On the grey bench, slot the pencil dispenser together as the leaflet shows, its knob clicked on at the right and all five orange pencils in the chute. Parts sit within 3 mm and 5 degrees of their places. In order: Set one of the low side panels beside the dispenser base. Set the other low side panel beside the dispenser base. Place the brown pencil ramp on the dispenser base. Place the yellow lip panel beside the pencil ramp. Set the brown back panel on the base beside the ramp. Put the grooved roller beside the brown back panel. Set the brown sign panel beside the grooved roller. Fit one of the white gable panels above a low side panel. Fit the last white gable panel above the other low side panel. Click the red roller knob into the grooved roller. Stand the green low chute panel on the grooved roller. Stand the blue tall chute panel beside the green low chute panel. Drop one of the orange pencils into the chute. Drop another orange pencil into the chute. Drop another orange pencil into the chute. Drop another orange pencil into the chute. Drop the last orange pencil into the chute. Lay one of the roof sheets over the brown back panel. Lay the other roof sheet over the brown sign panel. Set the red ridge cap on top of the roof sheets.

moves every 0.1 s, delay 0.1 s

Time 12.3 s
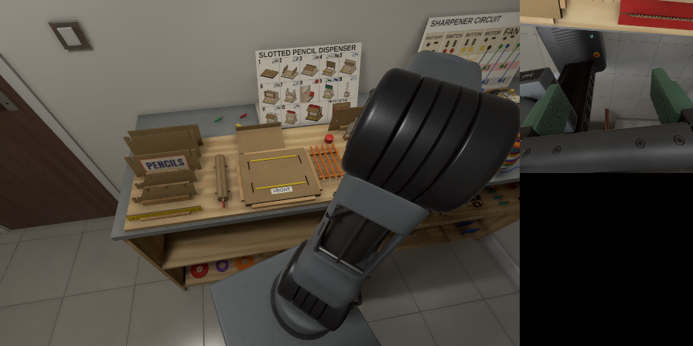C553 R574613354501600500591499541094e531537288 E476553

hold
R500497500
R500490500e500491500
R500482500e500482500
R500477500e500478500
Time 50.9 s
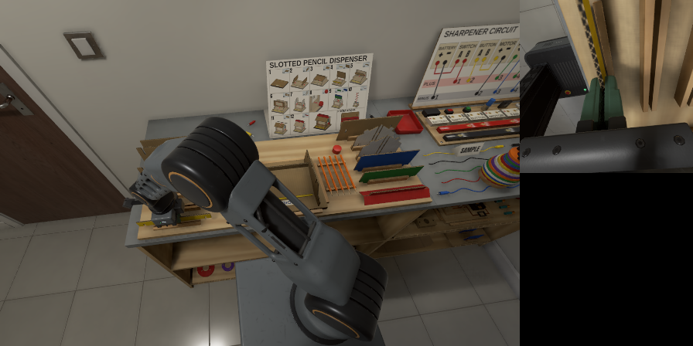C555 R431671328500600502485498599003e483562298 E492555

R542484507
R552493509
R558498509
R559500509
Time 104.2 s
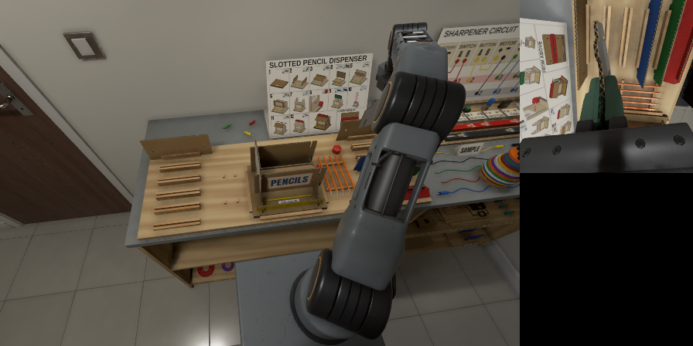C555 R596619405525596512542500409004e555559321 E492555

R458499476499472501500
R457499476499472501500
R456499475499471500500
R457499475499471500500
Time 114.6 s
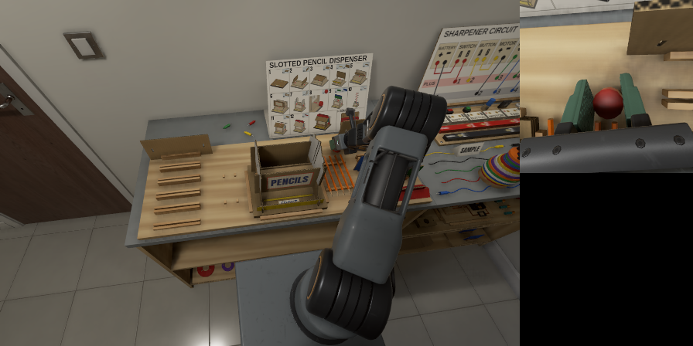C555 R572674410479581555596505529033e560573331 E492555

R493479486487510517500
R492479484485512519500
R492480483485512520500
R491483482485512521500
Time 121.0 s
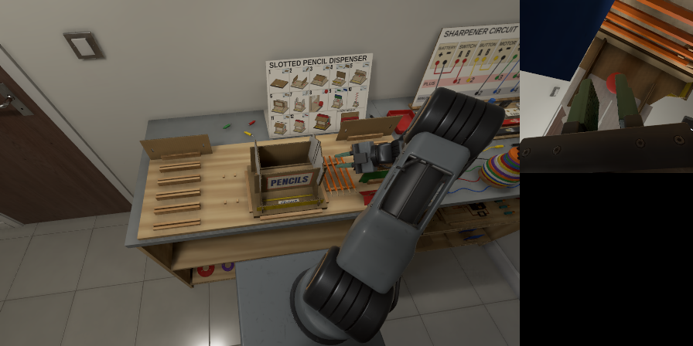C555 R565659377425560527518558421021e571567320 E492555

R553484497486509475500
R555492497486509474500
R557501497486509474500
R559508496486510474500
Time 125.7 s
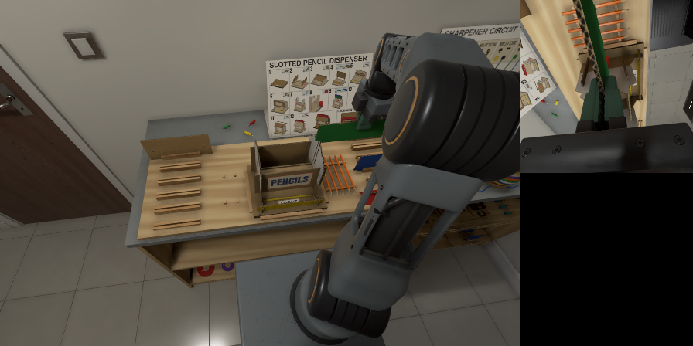C555 R563614370501600501514501401003e541539292 E492555

R442500498
R442502498
R446504498
R456507498
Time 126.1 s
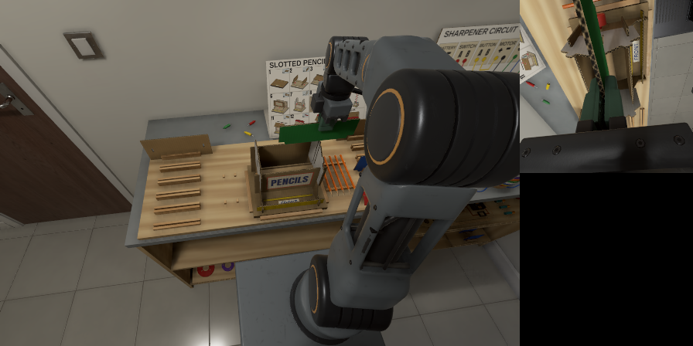C555 R538614368501600501514501401003e535538288 E492555

R469510499
R484511500
R494509500
R498505500
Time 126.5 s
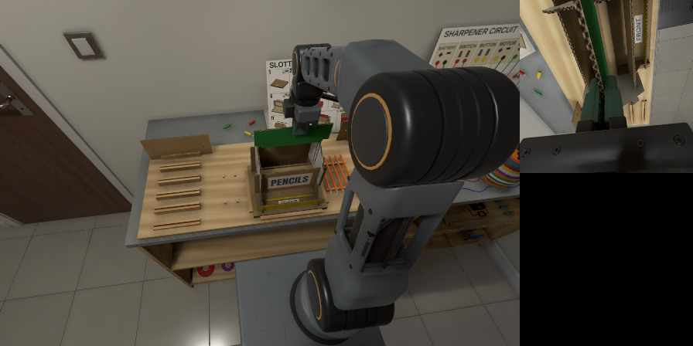C555 R524618368501600501514501401003e533538289 E492555

hold
hold
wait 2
R500502500
R500505500
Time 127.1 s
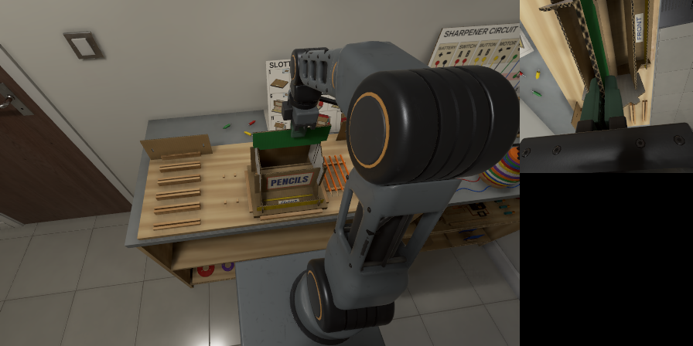C555 R523619368500600501514501401003e532538290 E492555

R500506500
R501505500
R501506500
R500506500
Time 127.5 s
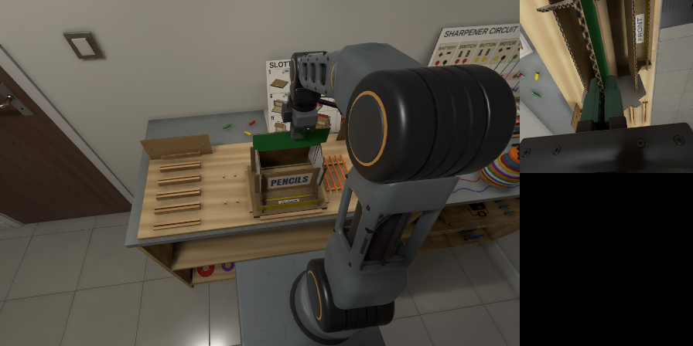C555 R523621368500600501514501401003e532538291 E492555

R500506500
R500505500
R500505500
R500504500
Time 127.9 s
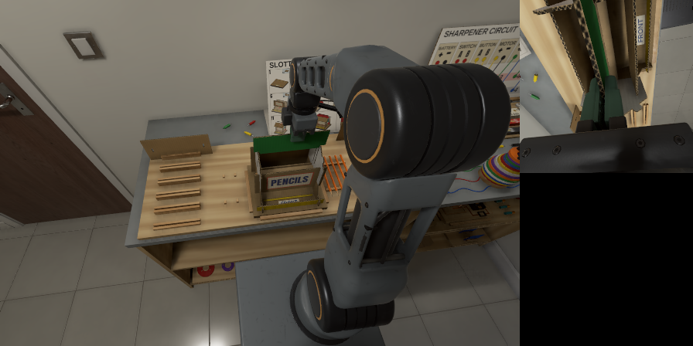C555 R523624368500600501514501401003e532539292 E492555

hold
hold
R500502500
R500506500
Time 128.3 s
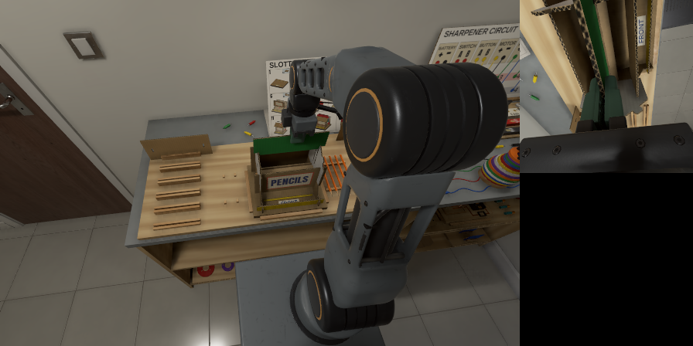C555 R523625368500600501514501401003e532539292 E492555

R500513500
R500518500
R500521500
R500522500
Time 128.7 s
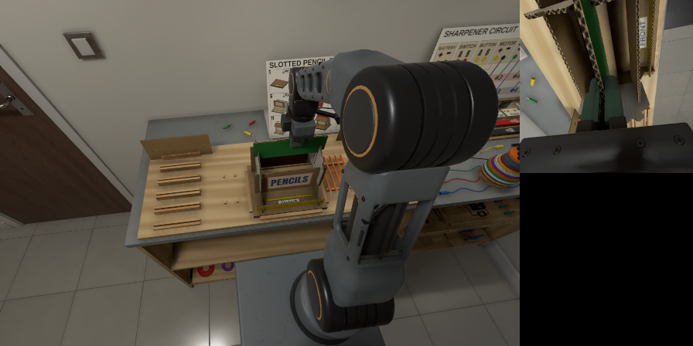C555 R523630368500600501514501401003e532540295 E492555

R500523500
R500523500
R500522500
R500518500
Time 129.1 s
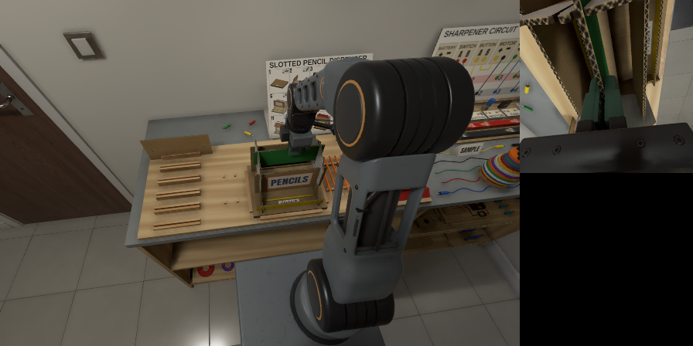C555 R523640368500600501514501401003e531542300 E492555

R500514500
R500510500
R500505500
R500502500500500500511
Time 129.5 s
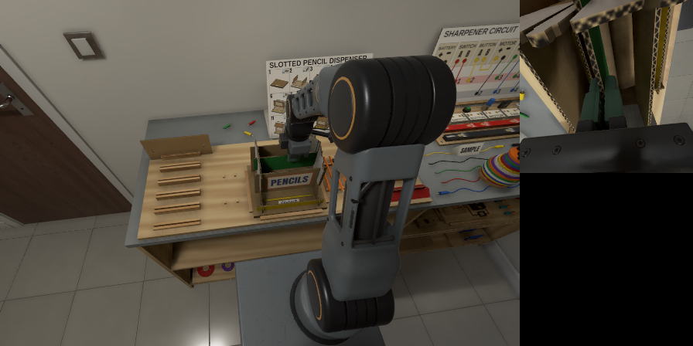C555 R523647368500600501514501401003e531543303 E492555

R500501500
hold
R500501500
hold
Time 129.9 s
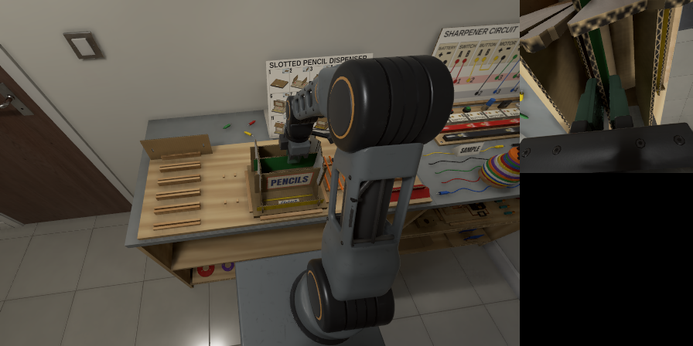C555 R523647368500600501514501401014e531544304 E492555

hold
R500496500
R501490500
R503481501
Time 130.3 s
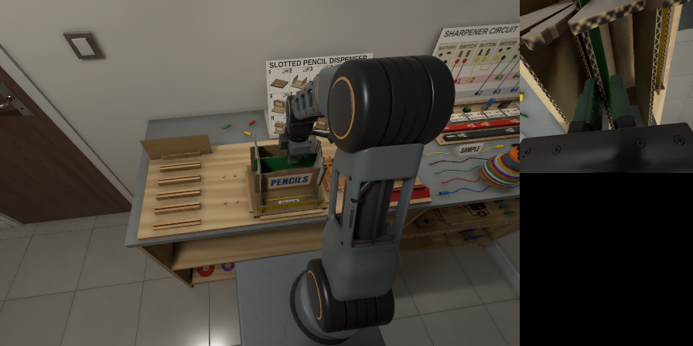C555 R523646368500600501514501401014e531543304 E492555

R507473502500500500506
R514465503
R522461504
R533466506
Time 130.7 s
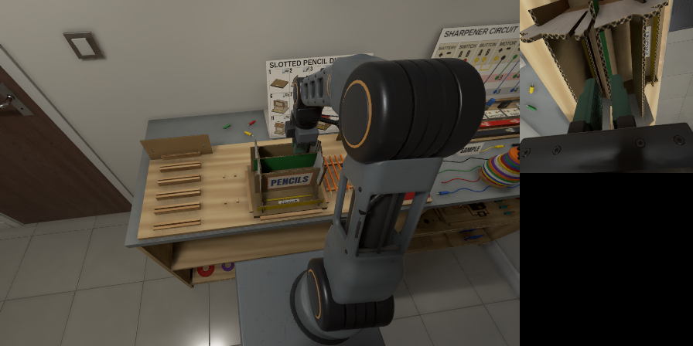C555 R528633369500600501514501401015e532541298 E492555

R542475508
R549486510
R555494511
R557499511
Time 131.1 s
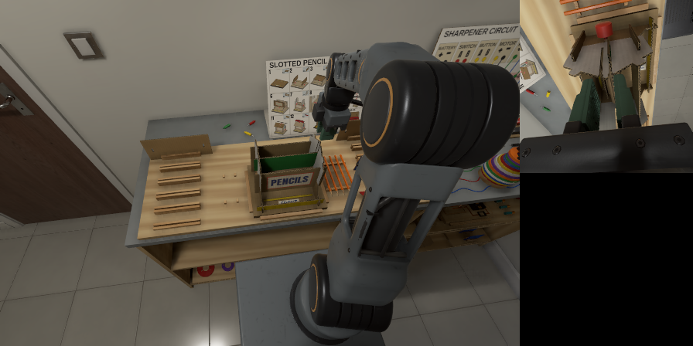C555 R547624373500600501514501401020e537540295 E492555

R558501511
R559501511
R557502511
R556508511
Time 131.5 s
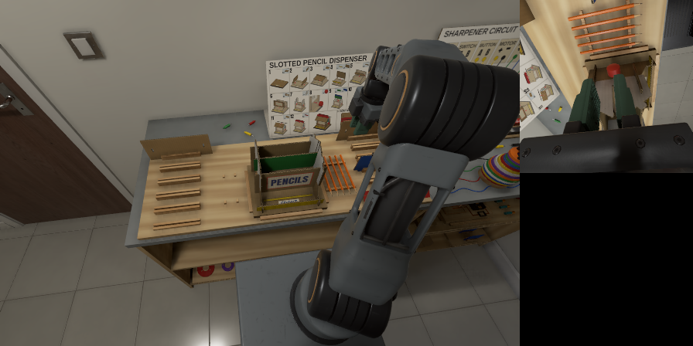C555 R572623377500600500514500401020e545543302 E492555

R552515510
R548525510
R543535509
R540541508
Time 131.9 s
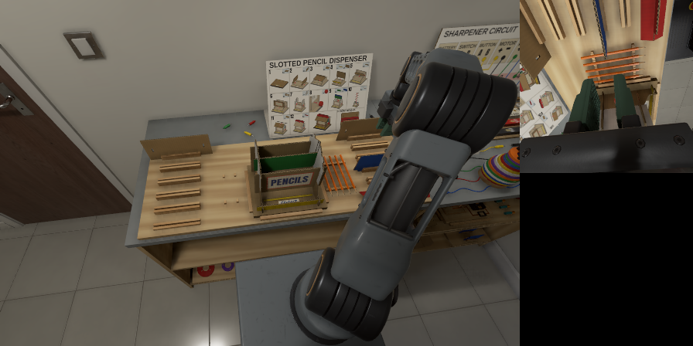C555 R594631382500600500514500401020e556551311 E492555

R538543508
R536542507
R531537506
R522527505
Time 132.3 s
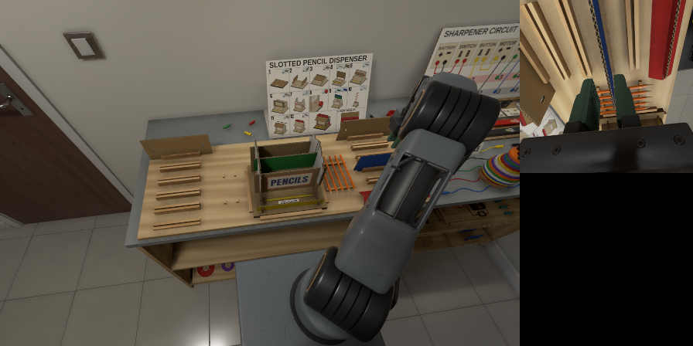C555 R610648385500600500514500401020e567563320 E492555

R513518503
R506509502
hold
R500501500
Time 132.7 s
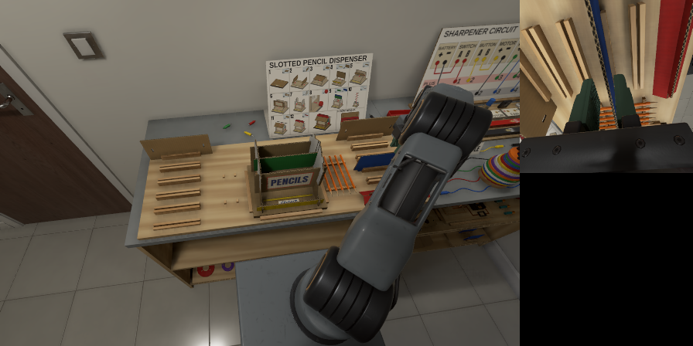C555 R615655386500600500514500401020e572571323 E492555

hold
hold
R500504501
R500509501
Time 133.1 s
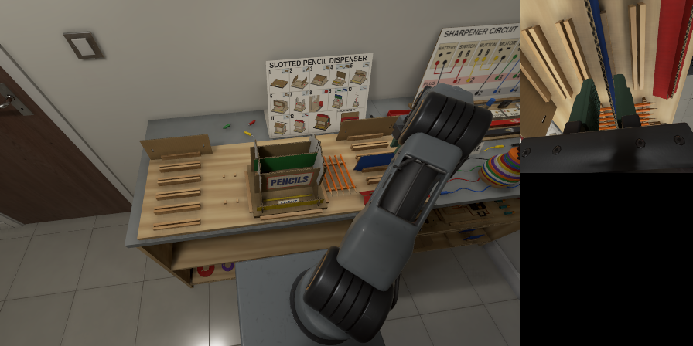C555 R615655386501600500514500401020e572571323 E492555

R500516500
R500519500500500500480
R500517500
R500510500
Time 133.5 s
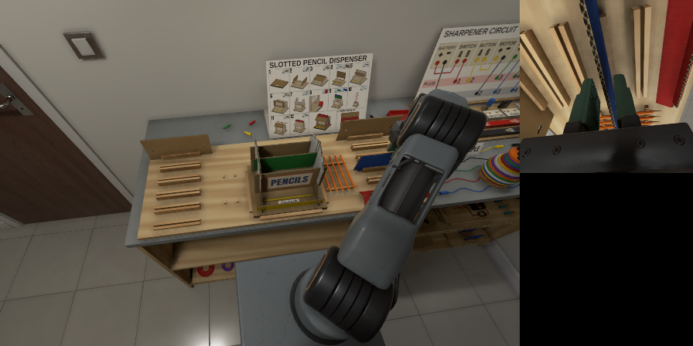C555 R615662387501600500514500401019e573574324 E492555

R499505500
hold
hold
R500501500
hold
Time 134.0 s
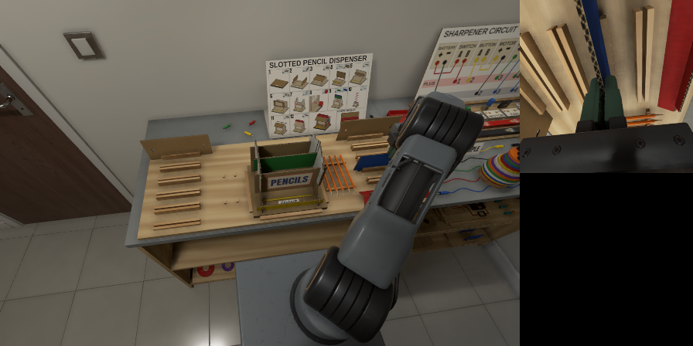C555 R616664387501600500514500401003e573575325 E492555

hold
R500497500
R500491500
R500479500
R500469500
R500457500
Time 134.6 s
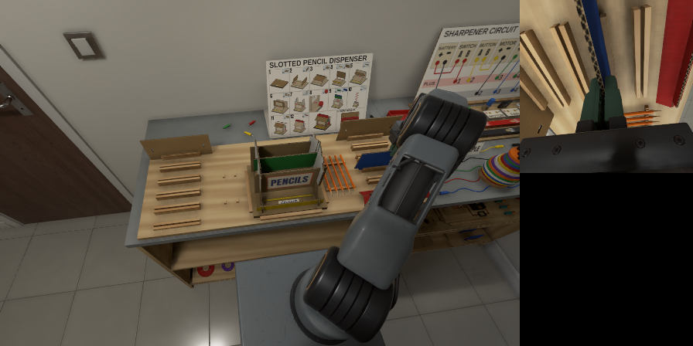C555 R615659386501600500514500401003e573573324 E492555

R500448500
R500442500
R499440500
R499439500
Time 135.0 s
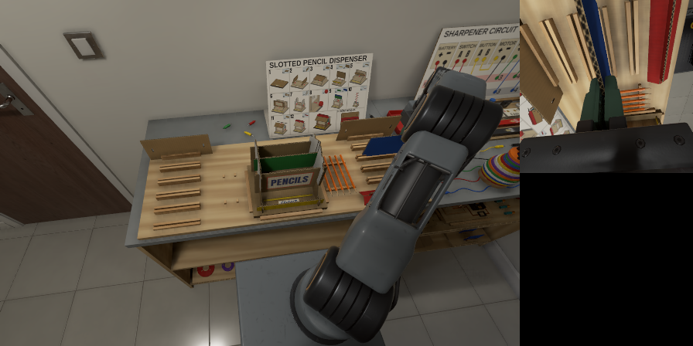C555 R615638386501600501514501401003e570565319 E492555

R497441499
R488452498
R477463497
R462477494
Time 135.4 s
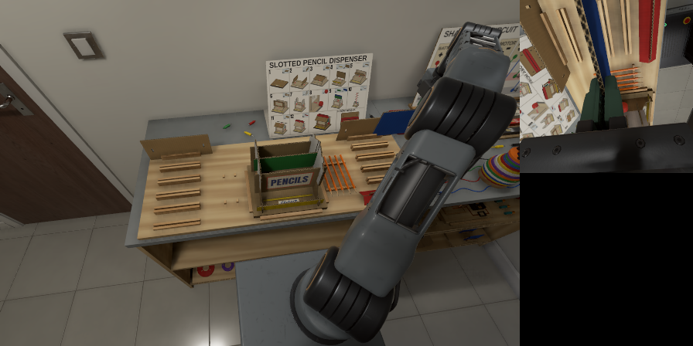C555 R613613386501600501514501401003e566559315 E492555

R450489492
R442496491
R440499491
R439500491
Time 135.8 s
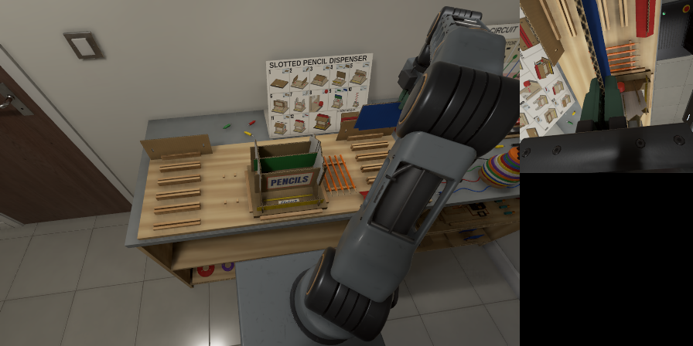C555 R593607382501600501514500401003e555548308 E492555

R440501491
R440501491
R439500491
R439501491
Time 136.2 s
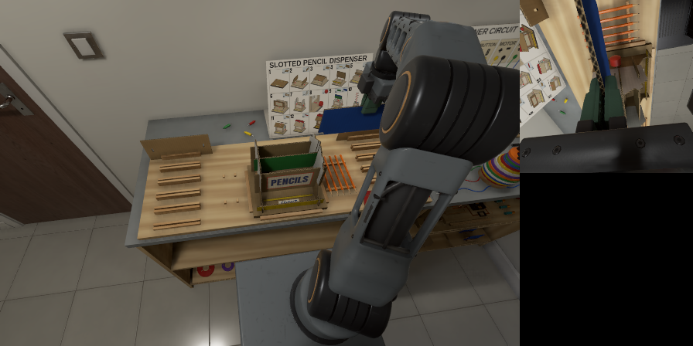C555 R567607378501600501514501401003e543542299 E492555

R439502491
R441504491
R442505491
R452507493
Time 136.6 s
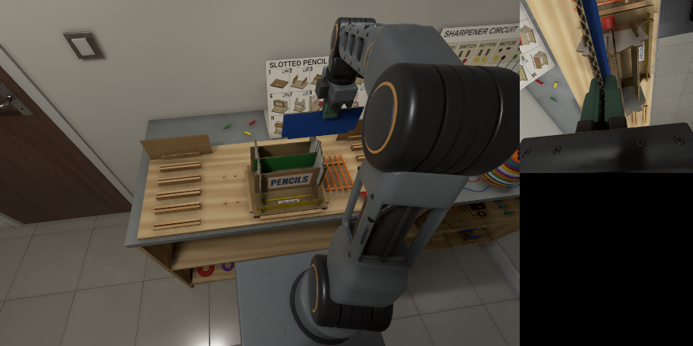C555 R540608374501600501514501401003e536539292 E492555

R463508495
R477508497
R489506499
R496503500
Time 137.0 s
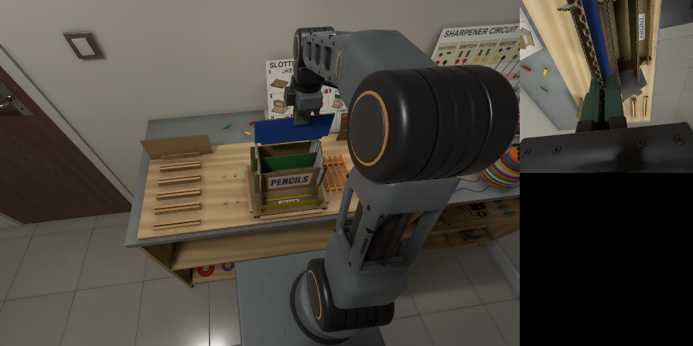C555 R524611371501600501514501401003e532538291 E492555

hold
hold
hold
R501501501
R501503501
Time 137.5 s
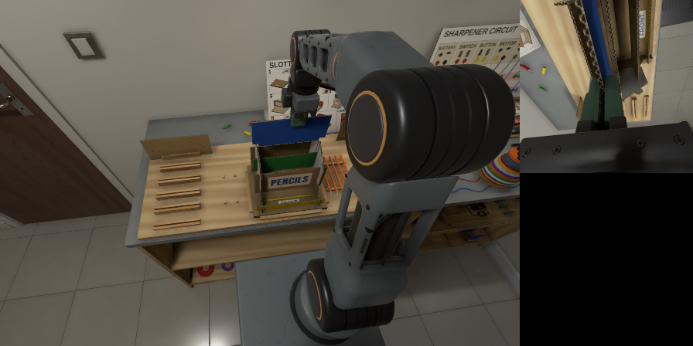C555 R523612371500600501514501401003e532538291 E492555

R500505500
R500505500
R500505500
R500506500
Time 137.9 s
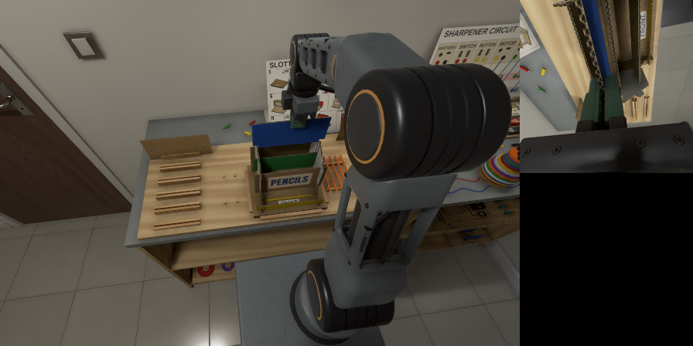C555 R523614371500600501514501401003e532539292 E492555

R500506500
R500506500
R500505500
R500504500
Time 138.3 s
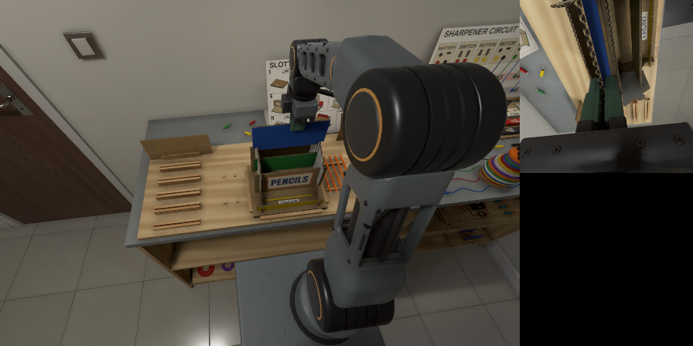C555 R523617371500600501514501401003e532539292 E492555

R500503500
hold
hold
hold
R500503500
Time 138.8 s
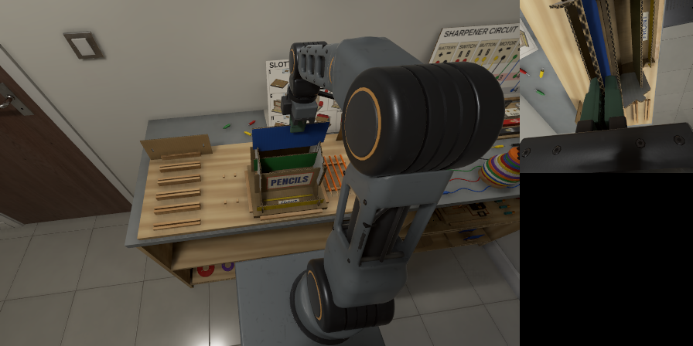C555 R523618371500600501514501401003e532539293 E492555

R500507500
R500512500
R500517500
R500521500
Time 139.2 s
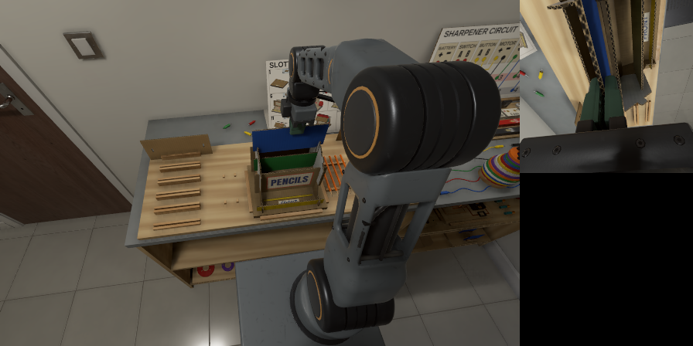C555 R523621371500600501514501401003e532539294 E492555

R500523500
R500524500
R500523500
R500521500
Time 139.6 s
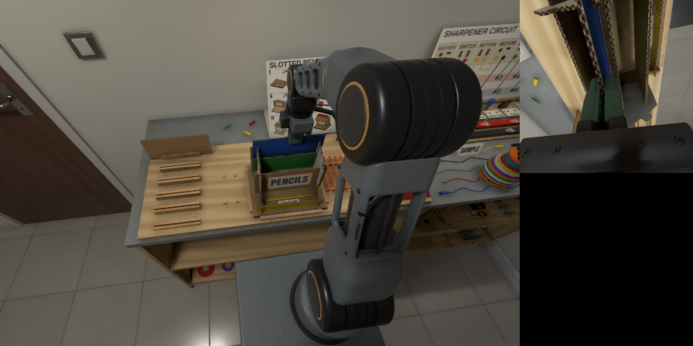C555 R523631371500600501514501401003e531541298 E492555

R500518500
R500514500
R501509500
R501506499
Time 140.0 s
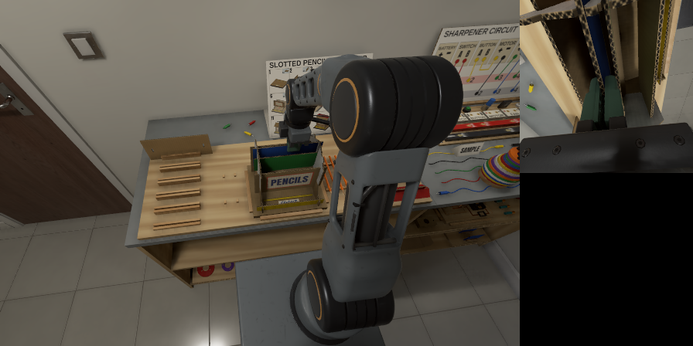C555 R523639371500600501514501401003e531543302 E492555

R500503500500500500511
R500501500
R500501500
hold
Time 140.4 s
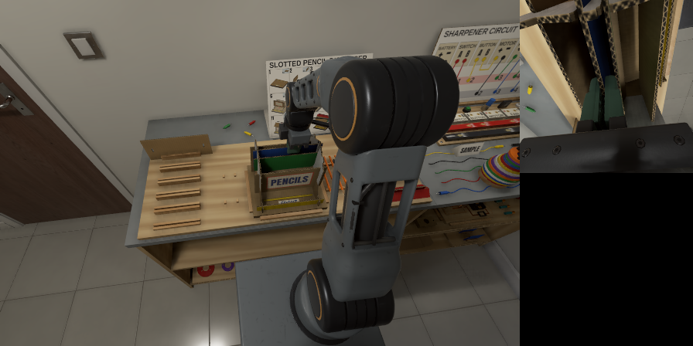C555 R523640371500600501514501401003e531543303 E492555

hold
hold
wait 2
R500496500
R501490500
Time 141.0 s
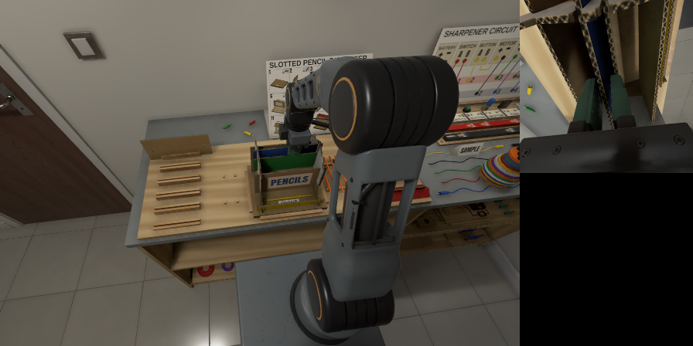C555 R523641371500600501514501401014e531543303 E492555

R504482502
R510476505500499500500
R521475510501495502500
R531478515502490503500
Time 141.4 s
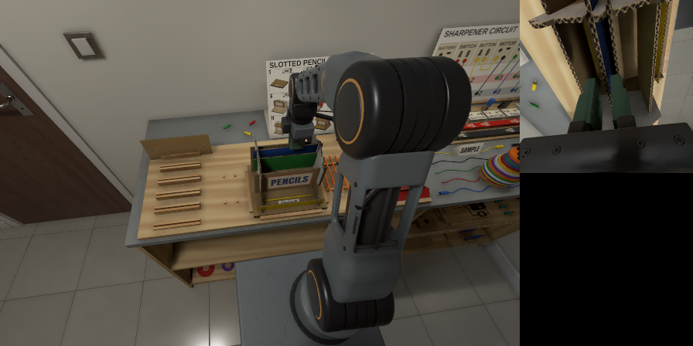C555 R525633372500600501515501401014e532542300 E492555

R541485520504483504500
R546493522504477505500
R548498523505474506500
R548501524505473507500
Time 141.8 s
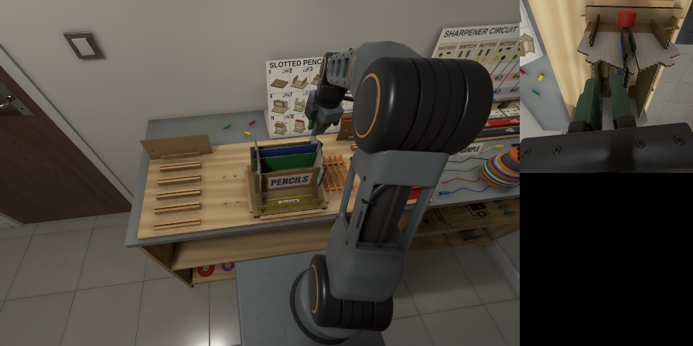C555 R541627380493600504538507408014e538543302 E492555

R544508521505473506500
R539517518506473506500
R531529515506473507500
R524539512506473507500
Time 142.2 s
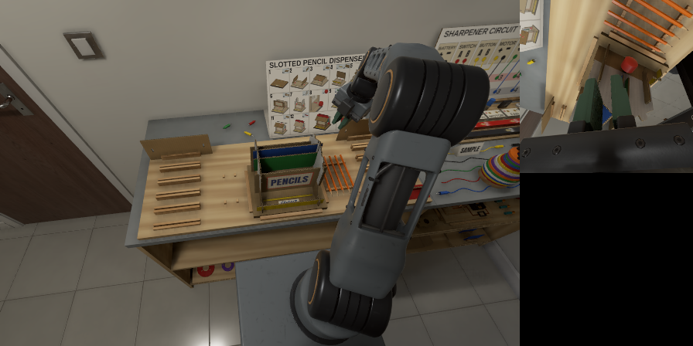C555 R560630389481598506570518431014e548549312 E492555

R520548510506472506500
R517551508506472506500
R516551507505473506500
R516551507505473506500
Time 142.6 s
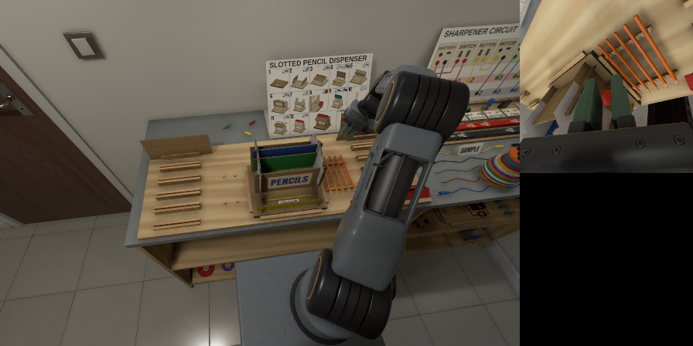C555 R570649394468595503589531467014e558563324 E492555

R515547507505475506500
R513542505505478506500
R510531504504484504500
R507519502502490502500
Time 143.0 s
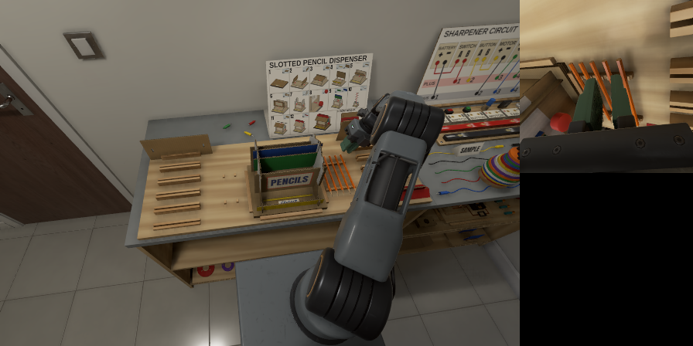C555 R576670397459591496591541504014e566582334 E492555

R503508501
R500503500501499500500
hold
R500499500
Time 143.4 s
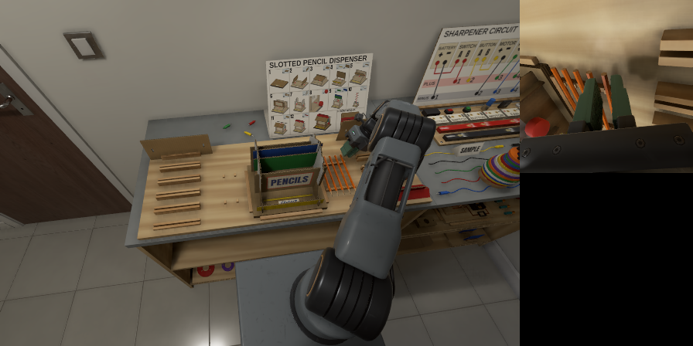C555 R578675398458591494589543513014e567588335 E492555

hold
hold
R498502500
R497505500
